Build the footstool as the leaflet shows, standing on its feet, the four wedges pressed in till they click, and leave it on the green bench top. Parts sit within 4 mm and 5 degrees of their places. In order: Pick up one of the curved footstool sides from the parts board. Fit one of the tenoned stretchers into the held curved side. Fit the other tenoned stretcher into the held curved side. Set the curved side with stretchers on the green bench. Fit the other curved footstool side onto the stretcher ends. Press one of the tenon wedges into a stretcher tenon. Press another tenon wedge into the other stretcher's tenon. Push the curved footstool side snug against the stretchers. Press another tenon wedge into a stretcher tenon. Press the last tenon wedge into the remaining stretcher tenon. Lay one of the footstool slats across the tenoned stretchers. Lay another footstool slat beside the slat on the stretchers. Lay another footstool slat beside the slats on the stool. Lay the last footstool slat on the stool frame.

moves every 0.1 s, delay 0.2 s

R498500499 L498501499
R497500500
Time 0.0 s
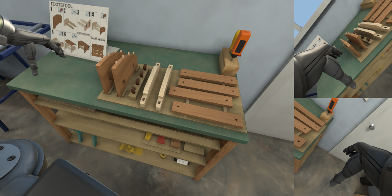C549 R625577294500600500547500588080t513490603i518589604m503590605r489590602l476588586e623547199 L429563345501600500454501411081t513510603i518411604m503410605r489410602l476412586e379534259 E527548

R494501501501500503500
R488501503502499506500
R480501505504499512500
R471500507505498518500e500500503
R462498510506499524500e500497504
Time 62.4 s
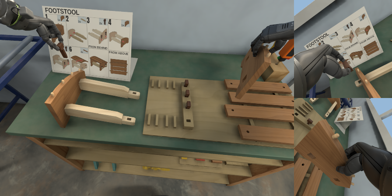C552 R601574358511597524410499544012t513523605i520549606m504548605r491536547l482535543e626543262 L425573367521598498489501401011t515478604i514447605m506462552r491464547l482465543e386540270 E496551

L500536488
L501520492
hold
L500503497
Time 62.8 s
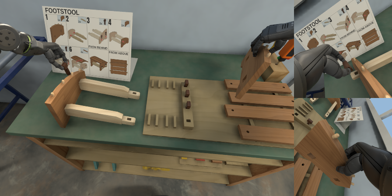C552 R601574358511597524410499544012t513523605i520549606m504548605r491536547l482535543e626543263 L423591364521598498489501401011t515478604i514447605m506462552r491464547l482465543e383546267 E496551

hold
hold
L501502498500500501500
Rt499521493 L504505498
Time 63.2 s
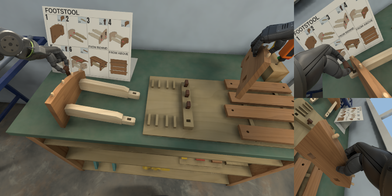C552 R601574358511597524410499544012t513523605i520549606m504548605r491536547l482535543e625543263 L423593363521598498489501401011t515478604i514447605m506462552r491464547l482465543e383547266 E496551

L507508498499500502500
L510511498499500503500
L509511497
L508510497
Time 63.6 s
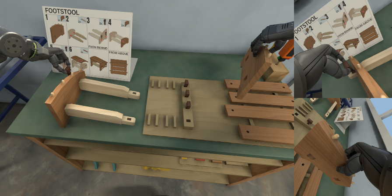C552 R601574358511597524410499544012t511523604i520549606m504548605r491536547l482535543e625543263 L425594364519598498489500401011t515478604i514447605m506462552r491464547l482465543e384547267 E496551

L504510497
L501510497
L499509498
L498508498
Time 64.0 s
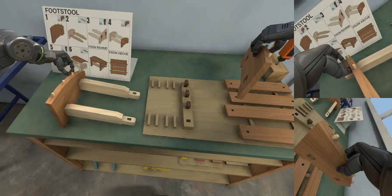C552 R601574358511597524410499544012t511523604i520549605m504549606r491536547l482535543e625543263 L427598363517598497489499401011t515478604i514447605m506462552r491464547l482465543e384548268 E496551

hold
hold
hold
Rt501520494m500488494
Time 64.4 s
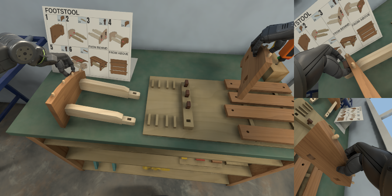C552 R601574358511597524410499544012t511523604i520549605m504549606r491536547l482535543e625543263 L427600364517598497489499401011t515478604i514447605m506462552r491464547l482465543e384549269 E496551

L500501497
hold
Rt502521493 L499502497t501476491i503525488m500500501
L499505497t503466484i506534480
L498510498t503465484
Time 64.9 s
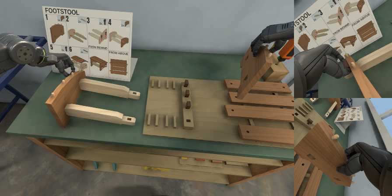C552 R601574358511597524410499544013t511523605i520548605m504548605r491536547l482535543e625543263 L427600364517598497489499401011t515478604i514447605m506462552r491464547l482465543e384549269 E496551

L496515498t504465483i506535479
L496517498
L496517497
L497515497
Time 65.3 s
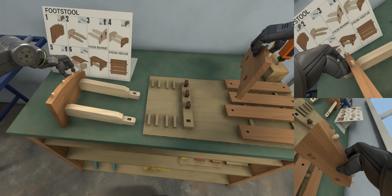C552 R601574358511597524410499544012t512523605i520549605m504548605r491536547l482535543e625543263 L426602364517598497489499401010t514477604i513448605m506462553r491464547l482465543e384550269 E496551

L498513497
L498512497
L499511497
L499512497
